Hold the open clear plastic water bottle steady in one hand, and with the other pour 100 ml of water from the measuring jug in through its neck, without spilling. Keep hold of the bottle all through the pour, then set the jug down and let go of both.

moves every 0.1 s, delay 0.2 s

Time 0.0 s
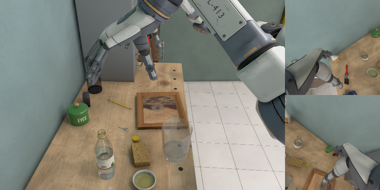C532 R502579461500600499400500506096t515488623i521606624m504606625r487607622l472604602e566570500 L492556362501600500600499494096t515512623i521394624m504394625r487393622l472396602e552545316

hold
Rt500499499i500502499
Rt500492497i500509496m500505498r500503499
Rt498485492i500517490m500512493r500509495l499505497
Rt500481488i500520487m500520487r500515490l499511492
Rt500484488i500517487m500514489r500516488l498517485
Rt499490491i500510490m500510491l499513488
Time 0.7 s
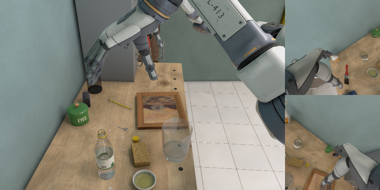C532 R502579461500600499400500506096t514477618i521616620m504615621r487613619l471607600e566570500 L492556362501600500600499494096t515512623i521394624m504394625r487393622l472396602e552545316

Rt500496495i500505494m500506494r500508493
Rr500506495l499504495
Rl499503496
R500503500 L500503500
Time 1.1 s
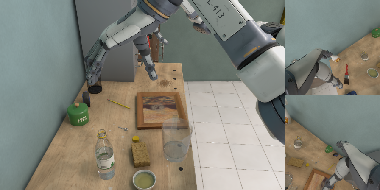C532 R502579461500600499400500506096t514464607i521629608m504629609r487628607l470622587e566570500 L492556362500600500600500494096t515512623i521394624m504394625r487393622l472396602e552545316

R500509500e500509500 L500509500e500509500
R500515500e499516500 L500515500e500516501
R500515500e499516499 L500515500e500516501
R500509500e500510500 L500509500e500510500
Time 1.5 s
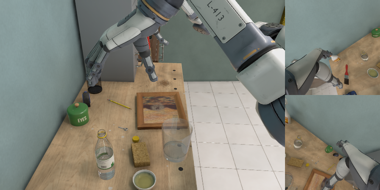C532 R502582461500600499400500506096t515464607i521630607m504630608r487631604l470623586e566574500 L492559362500600500600500494096t515512623i521394624m504394625r487393622l472396602e552549316

hold
hold
hold
hold
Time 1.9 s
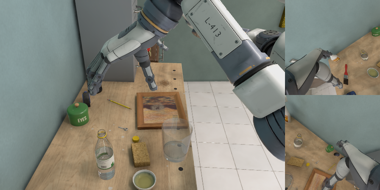C532 R502585461500600499400500506096t515464607i521630607m504630608r487631604l470623586e566576500 L492562362500600500600500494096t515512623i521394624m504394625r487393622l472396602e552551316

hold
Le496506502
Le491512505
Le489515507
Le489515508
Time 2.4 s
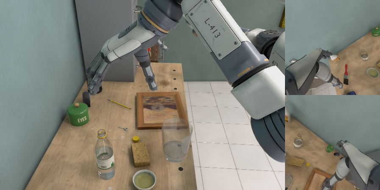C532 R502585461500600499400500506096t515464607i521630607m504630608r487631604l470623586e566577500 L492562362500600500600500494096t515512623i521394624m504394625r487393622l472396602e550554317

Le490514508
Le490514509
Le489514512
Le491512511
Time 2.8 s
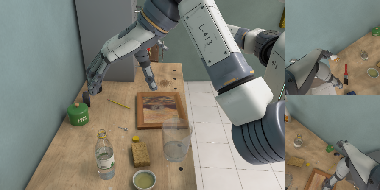C532 R502585461500600499400500506096t515464607i521630607m504630608r487631604l470623586e566576500 L492562361500600500600500494096t515512623i521394624m504394625r487393622l472396602e545560321

Re503495503
Re504492504
Rt500503503i500495504m500495504r500495504l501497503e506491504 Lt500496501i500504501m500505500r500505500l500503502e500499500
R500502500498500500500t500505505m500495505 L500502501501500500500
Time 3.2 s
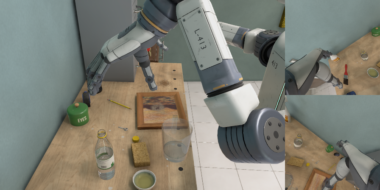C532 R502585461500600499400500506096t515464607i521630607m504630608r487631604l470623586e567575501 L492562361500600500600500494096t515512623i521394624m504394625r487393622l472396602e543563323

R499504501496500501500i500495504r500495504l501498502 L499503501502499500500t500496501i500506501m500505500r500505500l500503502e503500495
R498508502494500502500t500503503i500497503m500497503r500497503 L499505502503499501500t500497501i500502501m500501500r500504500l500503502e503501494
R497511503490499503500t500500499i500500501m500499500 L499507502504499501500t500492502i500503501m500501500e504504492
R497515504486499504500t500499499i500499501m500498501 L499511503505498501500t500497501i500501500
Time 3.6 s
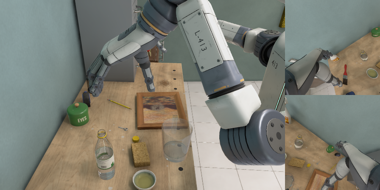C532 R502587461498600494400499506096t515469612i521624612m504625613r487625609l472618592e570575503 L492564362500600502600501495093t515507624i521400626m504399625r488400622l472400605e544564322

R496517504484500504500t500501500 L498514505507498502500t500493501i500504500m500502500
R496518504483500505500t500505503i500496502m500498501 L497517505509497503500t500490501i500505500m500504500
R497516503482500506500t500501501i500499500m500501500 L497519505509497503500t500488501i500505501
R499515503482501507500t500502501i500498501m500499500 L497520506510497503500t500507498i500497499m500501500
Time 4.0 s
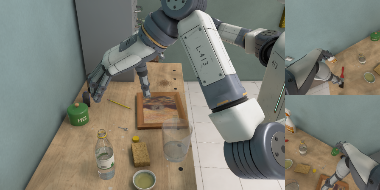C532 R500594462492595471400493506096t515470612i521622613m504623614r487624610l472618592e579581508 L491570364497599512600504498080t515498626i521405626m504401625r488401622l472402606e546569318

R499514502482502508500t500505503i500496502m500498501 L497522507511496503500m500499500
R499513501483503508500t500507504i500495503m500497501 L497522507511496503500t500510498
R500513499483503509500t500506504 L497523507512496503500
R501513497483502509500t500495498i500505498m500502500 L497523507512496503500
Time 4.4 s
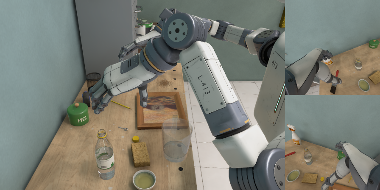C532 R499600462481583447402485511096t515475615i521618615m504621615r487624610l472618592e592583512 L489579368491596527600508505086t515504625i521402625m504402625r488401622l472402606e549579314

R503515495482503509500t500493496 L497524506511496503500
R505517494483504508500 L497523507511497503500
R507519493483504508500 L496523507511496503500
R510519492483504507500 L497522507511496503500e513517493
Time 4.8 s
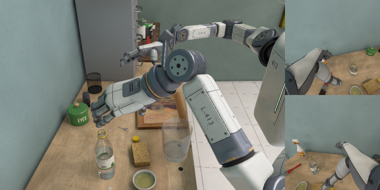C532 R499606460468563430405476521096t515471613i521623614m504623615r487624610l472618591e601582514 L488589372485589543599511512088t515505624i521402625m504402625r488401622l472402606e554589310

R512520491484504507500 L497520506510497503500e513514493
R515522490485505506500 L497521506510497503500
R519524490484507505500 L497522507511496503500
R523525491483509505500 L497524507511496503500
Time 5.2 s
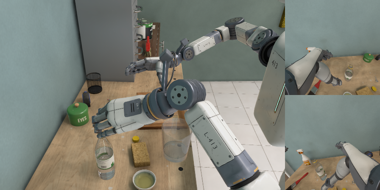C532 R504614456457541420410473534096t515471613i521623613m504623615r487624610l471618591e604583514 L486598375478580555597513519088t515505624i521402625m504402625r488401622l472402606e559596307

R527526491483509504500 L497524508511496503500
R530524493484510503500 L497524508511496503500
R533522495485512502500 L498524508512496503500
R535519497486513502500 L498523507511496503500
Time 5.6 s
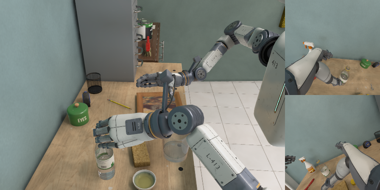C532 R515625452444518420418479553096t515471613i521623613m504623615r487624610l471618591e605588513 L484608379471569567595514527088t515505624i521402625m504402625r488401622l472402606e565605307

R536517498487514501500e511522494 L497523507511496503500
R536515499488515501500 L497524508511496503500
R538514500489516500500 L497525508511496503500
R536515498491516500500 L497524508511496503500e514523515
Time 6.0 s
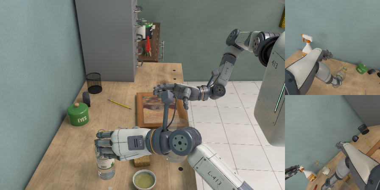C532 R531633452427503432432490573096t515471613i521623613m504623615r487624610l471618591e610597511 L483618383464555575593512535088t515505624i521402625m504402625r488401622l472402606e571615311

R534517494493516501500 L497524507511496503500e514524517
R530522489495516502500 L497524508511496503500e515526521
R528527484496517503500 L497524508511496503500e516526526
R524531479497517503500 L497525508511496503500e517524529
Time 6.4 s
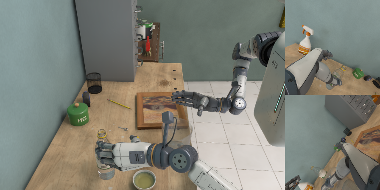C532 R546641450412496452452498588096t515471613i521623613m504623615r487624610l471619591e617612503 L481628386458540581590510542088t515505624i521402625m504402625r488401622l472402606e577626318

R519532476498516503500 L497526508511496503500e516522532
R513529475499516502500 L496528509511496503500e515520535
R507524476499516500500e512529447 L496529509511496503500e513517536
R499518478499516498500e513522447 L497529508510496503500
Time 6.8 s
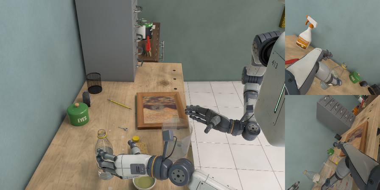C532 R554654441403490476476499597096t515471613i521623613m504623615r487624610l471619591e623631482 L479638390451523584587507548088t515505624i521402625m504402625r488401622l472402606e584636332

R493513480500516497500e510517448 L497528508510496503500
R489509483500515496500e502513453 L497525507509497502500
R488508484500515496500 L497523506507497502500
R489506486500514496500 L497519505506497502500
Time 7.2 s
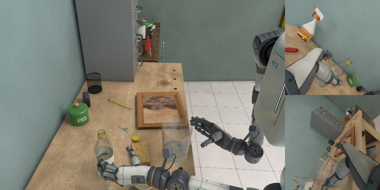C532 R552660433400494501501500600096t515471613i521623613m504623615r487624610l471619591e627639460 L478650394446508584584503554088t515505624i521402625m504402625r488401622l472402606e587640346

R490505488500511496500 L498516505505498501500
R493504492500508497500 L498512503503499500500
R495502495500505498500 L499508502502499500500
R497501497 L500504501
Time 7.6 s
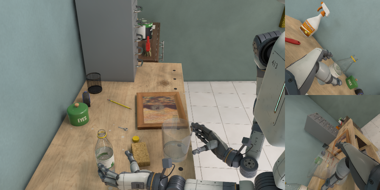C532 R548663429402499518518500598096t515471613i521623613m504623615r487624610l471619591e622641446 L477657395444501583583500556088t515505624i521402625m504402625r488401622l472402606e586640354

hold
hold
L499500501
R498501500500501500500 L497501502
R495502501 L495502505
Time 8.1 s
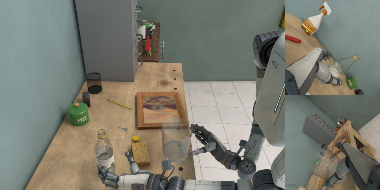C532 R547663428402500520520500598096t515471613i521623613m504623615r487624610l471619591e621641444 L476658396443500582582500557088t515505624i521402625m504402625r488401622l472402606e585640355

R491503502500502500500 L491504509
R487504504500503500500 L488505513
R485504504500503500500 L486504517
R484503504 L486503518500501500500
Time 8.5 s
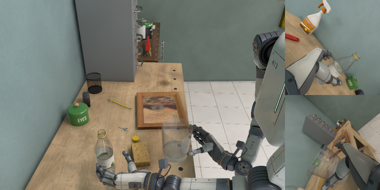C532 R544664429403500523523500597096t515471613i521623613m504623615r487624610l471619591e618641442 L473659399443500582582500557088t515505624i521402625m504402625r488401622l472402606e580639359

R484502504500501500500 L486502519
R483501505 L487501520t500495500i500506500m500505500r500505500l500505502e477487512
R484501504 L487500520e477485511
R486500503 L489500517t500495500i500505500m500505500r500505500l500505502e478484512
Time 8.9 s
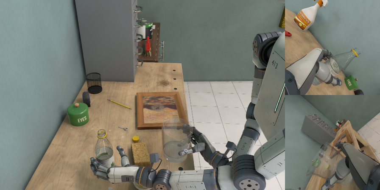C532 R536665431403500525525500597096t515471613i521623613m504623615r487624610l471619591e613642441 L467660408444500583583500556085t515503624i521404625m504403625r488402622l472404607e571634365

R490500503t500499500 L492499513t500495500i500506500m500505500r500505500l499500500e482485510
R493500503 L495500508t500495500i500506500m500505500r500505500l500498499e487489507
Rt500501501 L497500504t500495500i500505500m500505500r500505500l500498499e493495504
R499500500 L499500502t500495500i500505500m500505500r500505500
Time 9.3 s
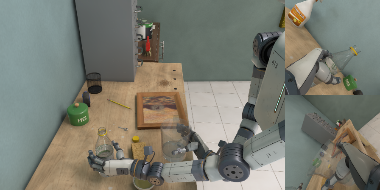C532 R532665432403500525525500597096t515469612i521623613m504623615r487624610l471619591e610642441 L463660413443500582582500557070t515496624i521412625m504410625r488410622l473410609e563627369

Lt500495500i500505500m500505500r500505500
Lt500496500i500505500m500505500r500505500
Ri500494505m500495504r500495504l500495505 Lt500496500i500505500m500505500r500505500
Rm500494504 Lt500496500i500505500m500505500r500505500
